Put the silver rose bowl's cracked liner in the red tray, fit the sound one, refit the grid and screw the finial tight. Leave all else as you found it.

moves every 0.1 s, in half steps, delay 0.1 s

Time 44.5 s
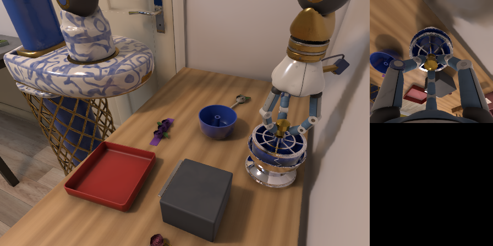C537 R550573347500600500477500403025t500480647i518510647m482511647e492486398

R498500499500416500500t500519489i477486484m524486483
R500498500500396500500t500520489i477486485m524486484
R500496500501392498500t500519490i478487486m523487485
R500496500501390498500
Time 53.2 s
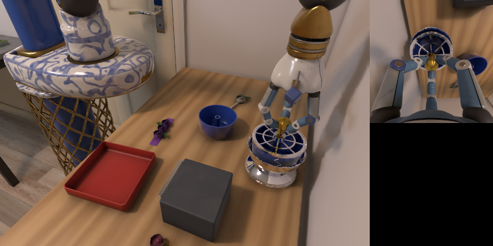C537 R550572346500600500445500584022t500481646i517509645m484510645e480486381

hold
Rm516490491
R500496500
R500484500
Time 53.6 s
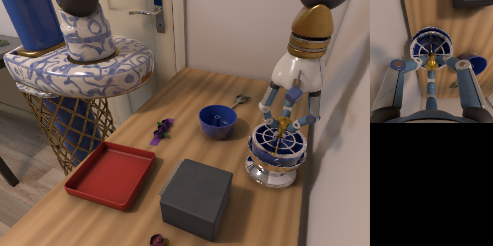C537 R550571346500600500445500584022t500481646i517509646m484510646e480486381

R497470501t500515493i484490491m517489490
R486462503500504500500t500514494i485491492m516489491
R472462506500508500500
R447476510500512500500t500516492i483489490m518488489
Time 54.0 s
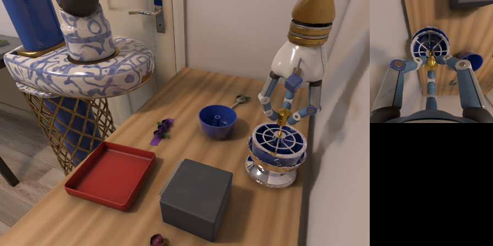C537 R546564347501600500448501586022t500481646i517509646m484509646e477481382

R425500515500516500500t500518491i480488488m521487487
R413532519502518501500t500520489i478486486m523486485
R413560519502520501500
R421580517502522501500
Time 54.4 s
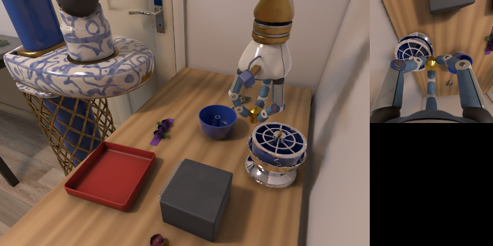C537 R531570351501600500459500591021t500481646i517509646m484509646e466470383

R431588517499522502500
R442594514499520502500
R455592510502518501500
R471582507502514501500
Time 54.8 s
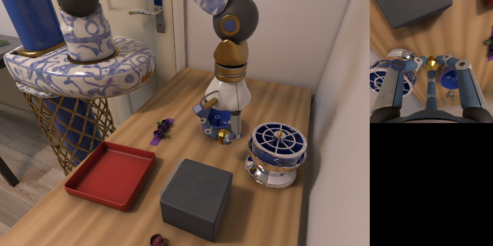C537 R519590353500600500473500596021t500481645i517509646m484509646e466472381

R482570505500510500500
R493550503
R499534502500502500500
R500518500
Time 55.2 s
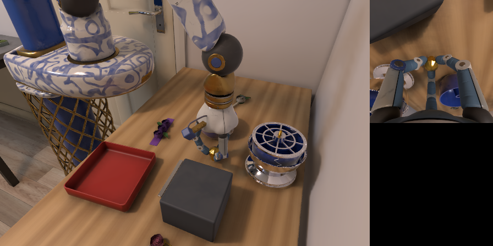C537 R517602354500600500477500597021t500481645i517509646m484509646e469478378

hold
hold
R500500500
R500502500
hold
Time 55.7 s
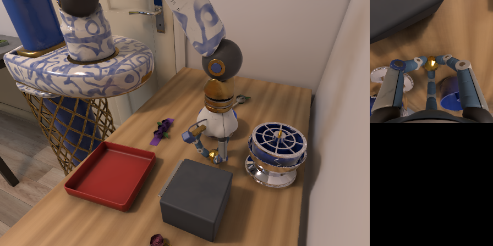C537 R517603354500600500477500597021t500481645i517509646m484510646e470478378

hold
R500500500t500510496i488493494m512492494
R500498500t500499500i499500500m501500500
Ri501500500m499500500
R500496500t500499500i501501500m499501500
R500474500t500499499i501501499m499501499
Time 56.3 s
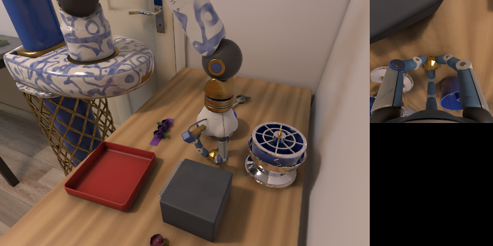C537 R517602354500600500477500597026t500479646i519510646m482511646e469478378

R501448498t500498499i502501499m498501499
R508422498t500491500i508504500m492504500
R521412497t500491501
R538408494i506504501
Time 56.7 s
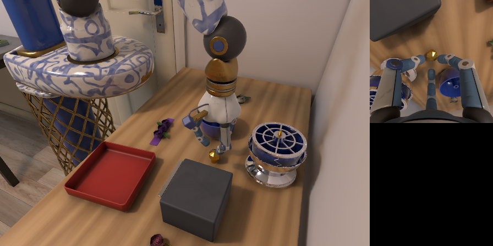C537 R519588354500600500477500597039t500472646i524513646m477514646e465471381

R553412490
R563418485
R570424485500500500500
R576436483m499500500
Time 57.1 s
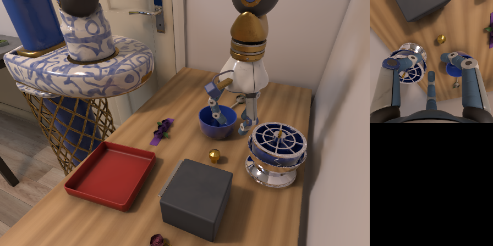C537 R531570351500600500477500597044t500470646i526515646m474515646e467470384

R580448481
R577472482
R566496484t500499500
R547520488
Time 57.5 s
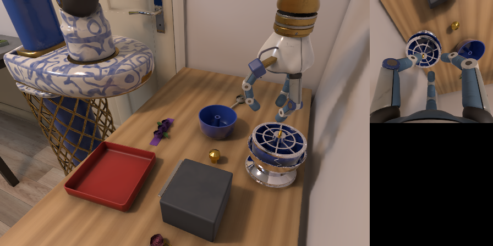C537 R546563348500600501478499597045t500470646i526515646m473515646e477479383

R527532492
R512526496
R506514499
hold
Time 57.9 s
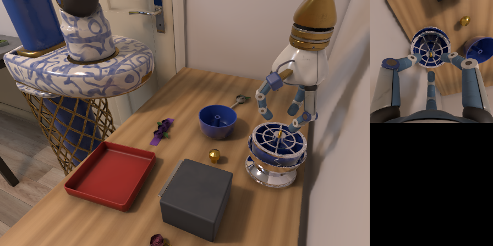C537 R550568346500600500478500597045t500469646i526515646m473515646e480485383

hold
hold
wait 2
R498518499t500504500i496498500m504498500
R498536499
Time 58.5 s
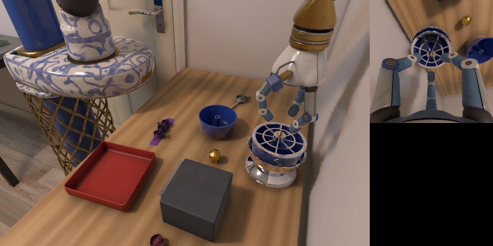C537 R550570346500600500478500597044t500469646i526515646m474515646e481485382

R498544499t500504500
R500540500t500504500i496498500m504498500
R499532502t500504500i496498500m504498500
R499524502t500504500i496498500
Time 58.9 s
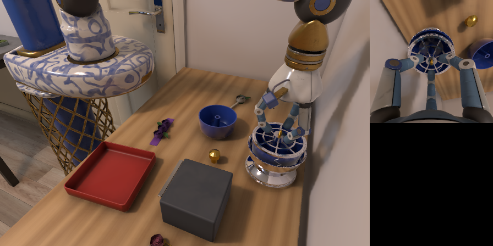C537 R550578346500600500478500597034t500475646i521512646m478512646e482489381

R500512500t500504500i496498500m504498500
Rt500504500i496498500m504498500
R500502500t500504500i496498500m504498500
Rt500504500i496497500m504498500
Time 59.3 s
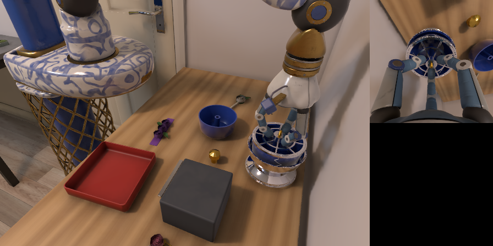C537 R550579346500600500478500597024t500479646i517510646m483510646e482489381

Rt500504500m504498500
Rt500504500i501500500m499500500
Rt500504498i494496497m506496497
Rt500512494i483490490m517490490
Rt500519489i473484482m527484482
Rt500520488i473484480m528484480
